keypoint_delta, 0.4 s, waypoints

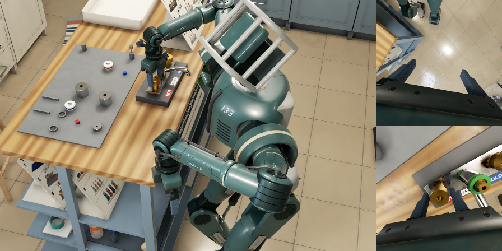R -131 1400 1641, 0 100 0, 55 0 83, 51. L -53 1229 944, 0 100 0, 25 0 -97, 110. Base. Camera 1485, 0 71 70, 100 0 0

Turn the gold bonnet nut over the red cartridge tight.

R500500501558500490443500509 L500500500 B500500500
